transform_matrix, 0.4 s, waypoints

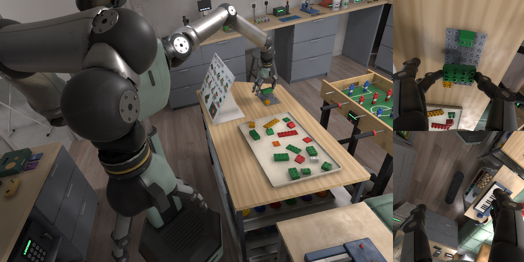R 631 -262 1284, 0 0 -100, 0 100 0, 126, tips 0 -75 145, 23 74 147, 0 74 147, -23 74 147. L 119 814 873, 0 -2 -100, 51 86 -1, 57, tips 0 39 145, 23 -79 145, 0 -35 146, -23 -78 145. Base. Camera 870 -324 1631, -65 47 -60, 68 71 -17
right matrix: -1.000 0.000 0.002 0.631 0.000 1.000 -0.001 -0.262 -0.002 -0.001 -1.000 1.284; gripper: 0.126; thumb: 0.000 -0.075 0.145; index: 0.023 0.074 0.147; middle: 0.000 0.074 0.147; ring: -0.023 0.074 0.147
left matrix: -0.862 0.506 0.003 0.119 0.506 0.862 -0.016 0.814 -0.011 -0.013 -1.000 0.873; gripper: 0.057; thumb: 0.000 0.039 0.145; index: 0.023 -0.079 0.145; middle: 0.000 -0.035 0.146; ring: -0.023 -0.078 0.145
base: 0.000 0.000 0.000

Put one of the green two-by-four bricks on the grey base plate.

right matrix: -1.000 0.000 0.002 0.631 0.000 1.000 0.000 -0.262 -0.002 0.000 -1.000 1.284
left matrix: -0.830 0.557 0.003 0.098 0.557 0.830 -0.006 0.838 -0.005 -0.003 -1.000 0.859; gripper: 0.042; thumb: 0.000 0.014 0.139; index: 0.023 -0.078 0.145; middle: 0.000 0.002 0.134
